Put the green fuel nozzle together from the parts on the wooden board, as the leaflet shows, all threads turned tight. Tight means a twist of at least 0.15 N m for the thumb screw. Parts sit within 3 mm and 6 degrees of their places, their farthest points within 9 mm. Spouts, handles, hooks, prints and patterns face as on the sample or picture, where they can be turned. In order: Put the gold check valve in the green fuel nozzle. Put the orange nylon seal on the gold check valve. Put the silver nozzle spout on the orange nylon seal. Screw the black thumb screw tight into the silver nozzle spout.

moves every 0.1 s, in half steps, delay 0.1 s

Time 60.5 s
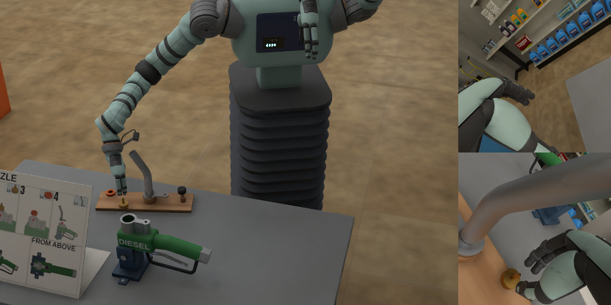C533 R416797658500600500520500402020t513523605i520556605m505555605e431742748 L549669634500600500488500599081t513510603i518411604m503410605e614626691

hold
R499496499
hold
hold
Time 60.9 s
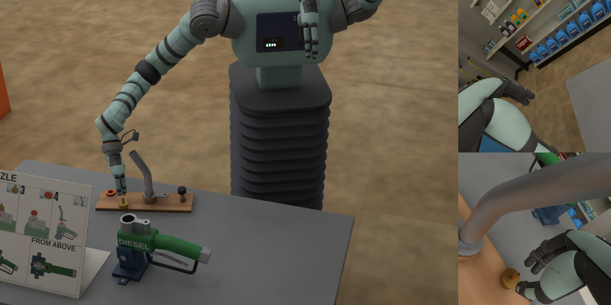C533 R415797657500600500520500402020t513523605i520556605m505555605e431742748 L549669634500600500488500599081t513510603i518411604m503410605e614626691

hold
R503512494
R506530489
R505532490
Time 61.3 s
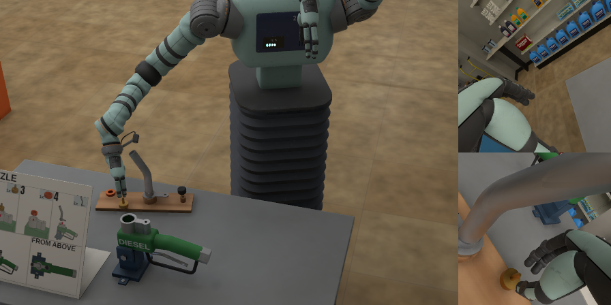C533 R416800656500600500520500402020t513523605i520556605m505555605e432743746 L549669634500600500488500599081t513510603i518411604m503410605e614626691

R502524496
R501514501
R503502503
hold
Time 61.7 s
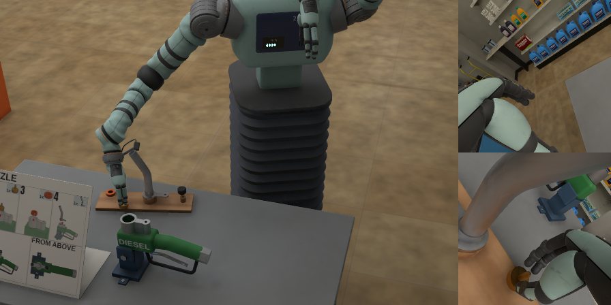C533 R416804655500600500520500402020t513523605i520556605m505555605e434745744 L549669634500600500488500599081t513510603i518411604m503410605e614626691

hold
Rt500503500i500497500m500497500
Rt500505500i500494500m500495500
Rt500505500m500495500
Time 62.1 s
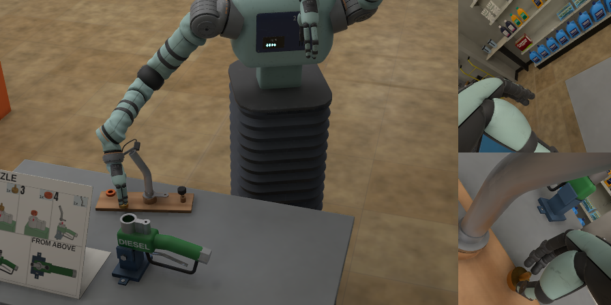C533 R416804655500600500520500402017t513525605i520554606m505554605e434745744 L549669634500600500488500599081t513510603i518411604m503410605e614626691

Rt500505500i500494500m500495500
R501496501t500505500i500494500m500495500
Rt500505500i500494500m500494500
Rt500505500i500494500m500494500
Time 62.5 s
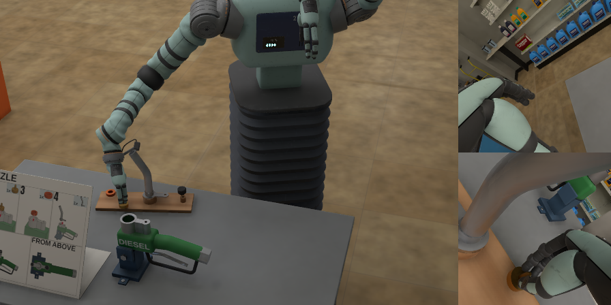C533 R416804655500600500520500402005t513530605i520547606m505548606e434745744 L549669634500600500488500599081t513510603i518411604m503410605e614626691

Rt500502499i500497499m500498499
Rt500505498i499497498
Rt501507497i499496497m500499498
Rt501509498i499496498m500497499
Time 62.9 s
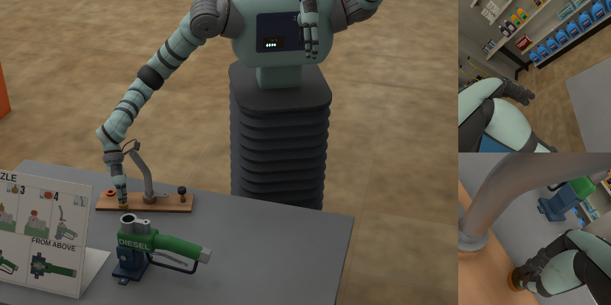C533 R416804655500600500520500402000t512532604i520544606m505545605e433745744 L549669634500600500488500599081t513510603i518411604m503410605e614626691

hold
hold
R501478501t501506498
R496458498i499496499
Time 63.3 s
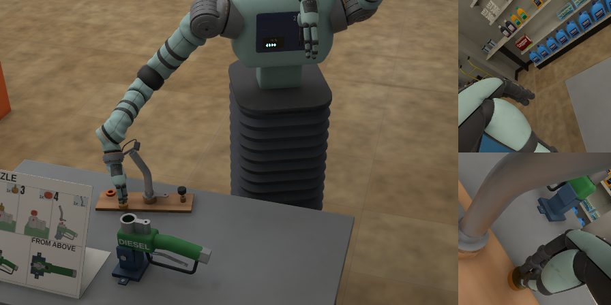C533 R416803655499600500520500402000t512533605i520544606m506545605e433744745 L549669634500600500488500599081t513510603i518411604m503410605e614626691

R481440491500506500500
R470426479500510500500
R490420456500516500500t501507498e477482472
R519422437500520500500m499496498
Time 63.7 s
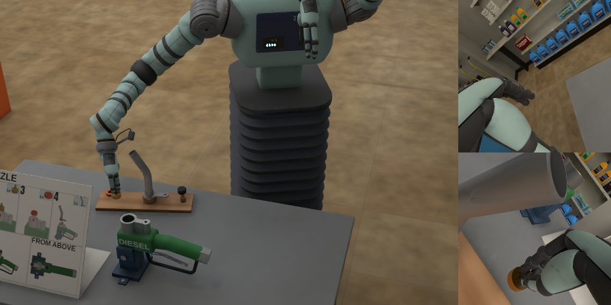C533 R412788649500600500513500401000t512533605i521544606m506545605e427739742 L549669634500600500488500599081t513510603i518411604m503410605e614626691

R534430424500522500500
R538436417499522499500
R538440414497524500500e504502421
R537444416499526501500e511504414
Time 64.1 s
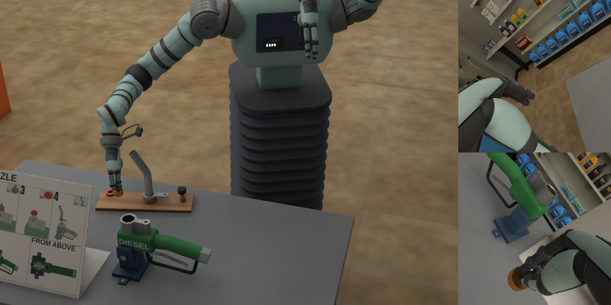C533 R420775631500600500496500400000t512534604i521544606m505543604e426738727 L549669634500600500488500599081t513510603i518411604m503410605e614626691

R536444414500526500500e516500407
R536444414499524499500
R537444413497524500500
R537448413499522501500
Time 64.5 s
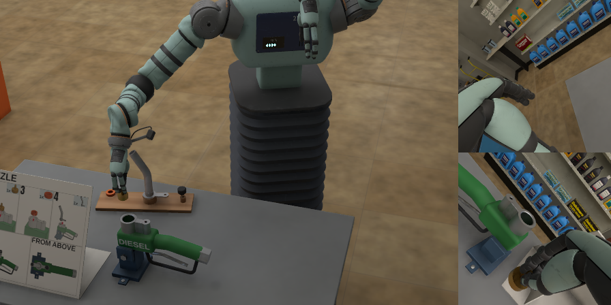C533 R427764612500600500477500403000t512534604i521544606m505543604e430737706 L549669634500600500488500599081t513510603i518411604m503410605e614626691

R534452413499518501500
R530460417499514501500
R520482436500508500500
R511502458500504500500t501505498i499496498
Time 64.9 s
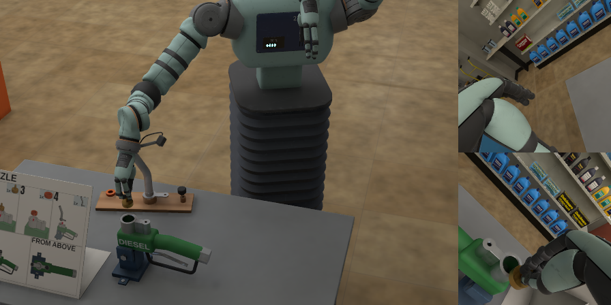C533 R433757594500600501466501406000t513536604i520543606m505543604e438732687 L549669634500600500488500599081t513510603i518411604m503410605e614626691

R504504480
hold
R501498504
hold
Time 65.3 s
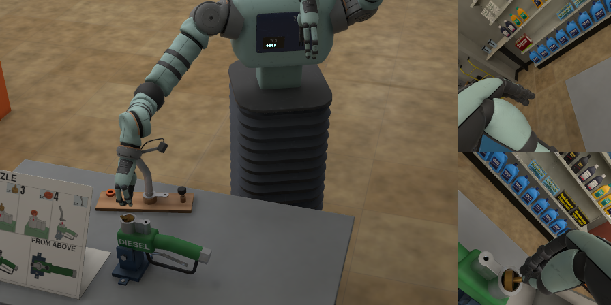C533 R433758591500600500466500406000t513537603i520542605m505542604e440731685 L549669634500600500488500599081t513510603i518411604m503410605e614626691

hold
hold
hold
R503498503t500501500i499499500m501500500
hold
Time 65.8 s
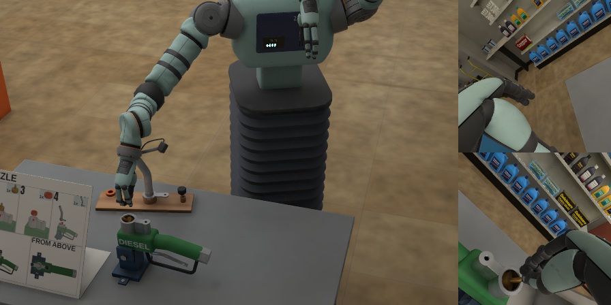C533 R434758591500600500466500406000t513537603i520542605m505542604e440731685 L549669634500600500488500599081t513510603i518411604m503410605e614626691

hold
Rm500499500
hold
R501498501500506500500t500500499i500499500m500501500
R497502500501518499500t500495500i500505500m500506500
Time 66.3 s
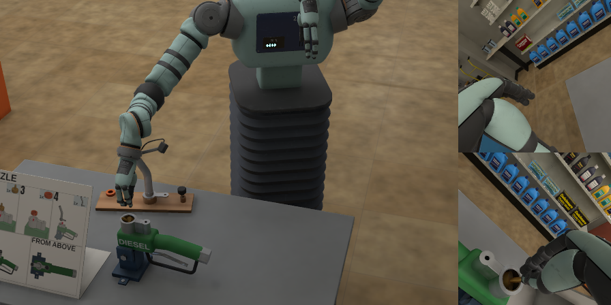C533 R434759591500600500465500406000t513536604i520543605m506543605e440731685 L549669634500600500488500599081t513510603i518411604m503410605e614626691

R496504498501528499500t500488501i501512501m500512501
R497504497501532499500t500487501i501513500m500512501
R497502497503534497500i500510500
R497504500503536497500
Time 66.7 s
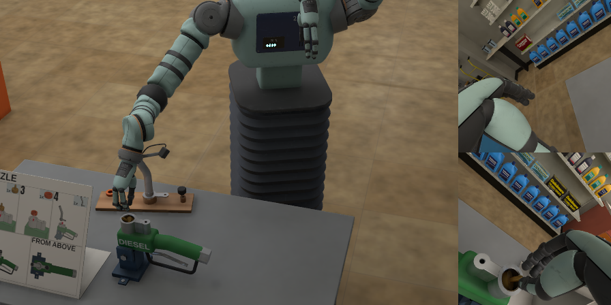C533 R433760590502600502447502415016t513525604i521554606m506554605e444732682 L549669634500600500488500599081t513510603i518411604m503410605e614626691

R497502500501536499500
R497502500501536499500
R497502500503536497500
R499504499503536497500
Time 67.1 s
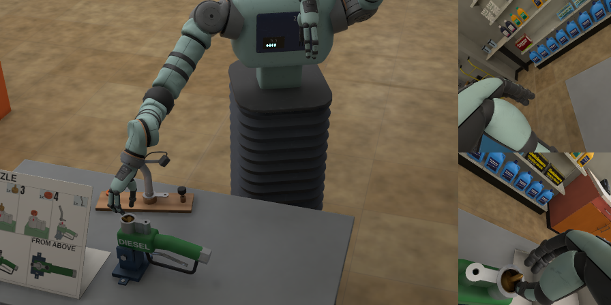C533 R432762590505600503426505433021t513522604i520557606m506556605e449731677 L549669634500600500488500599081t513510603i518411604m503410605e614626691

R499504499503536497500
R499504499501536499500
R499506501501536499500
R499508501503534497500
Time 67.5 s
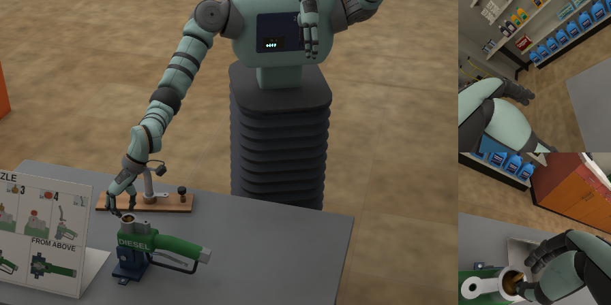C533 R431764589507600503412508453021t513522604i520557606m506556605e454729673 L549669634500600500488500599081t513510603i518411604m503410605e614626691

R501508501501526499500
R501508501500516500500
R500508503
R501502504500502500500
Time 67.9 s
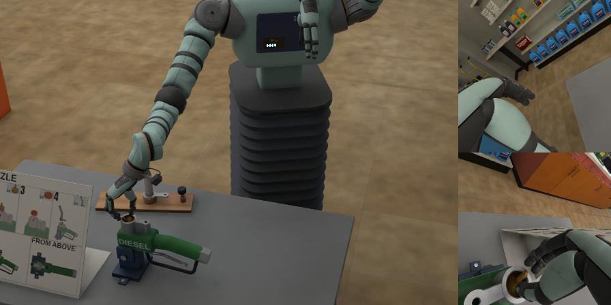C533 R431766588510600503404510472021t513522604i520557606m506556605e457726669 L549669634500600500488500599081t513510603i518411604m503410605e614626691

hold
hold
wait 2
R506496503
R508496503
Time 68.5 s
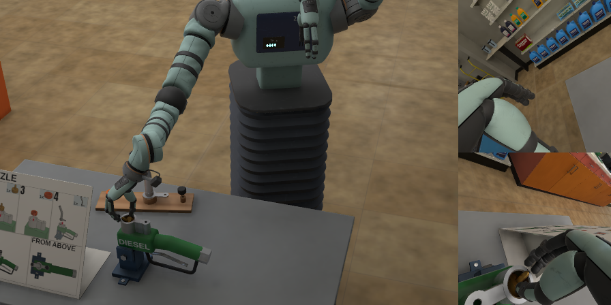C533 R431767588510599503404510473021t513522604i520557606m506556605e458726669 L549669634500600500488500599081t513510603i518411604m503410605e614626691

R508496503
R510496505
R510496505
R510496505
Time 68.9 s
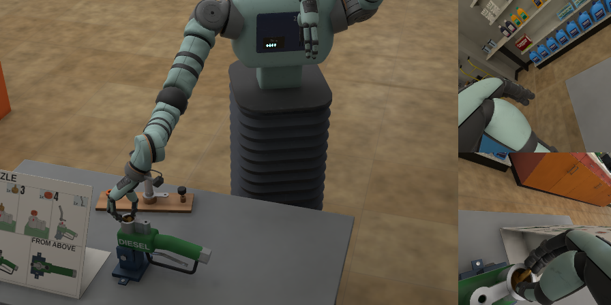C533 R432767589510600503404510473022t513522604i520557606m506557606e458727669 L549669634500600500488500599081t513510603i518411604m503410605e614626691

R510496505
R512498505i500498499
R512498505i499497499
R514498504i499495498m499497498
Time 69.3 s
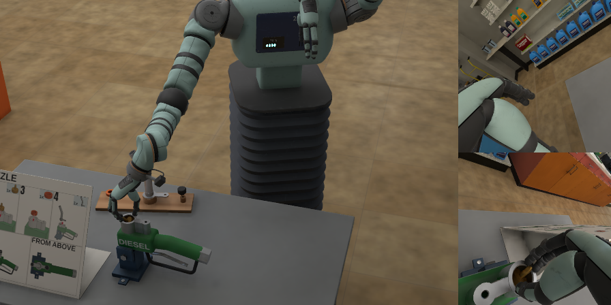C533 R433767589509600502404510473024t513522604i520558606m506560606e459728670 L548669634500600500488500599081t513510603i518411604m503410605e614626691

R514500504i500499500m499495498
R514500504m500493498
hold
Rm500499500
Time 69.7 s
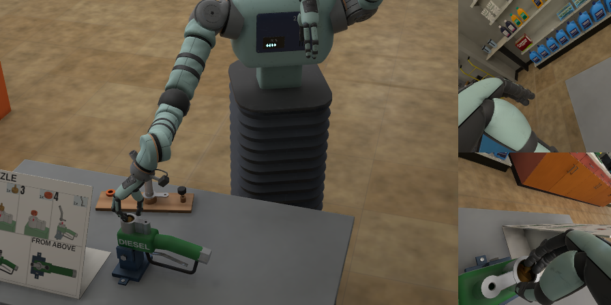C533 R436768589509600503404510473021t513522604i520556605m505555604e460729670 L549669634500600500488500599081t513510603i518411604m503410605e614626691

Rm500502501
hold
hold
hold
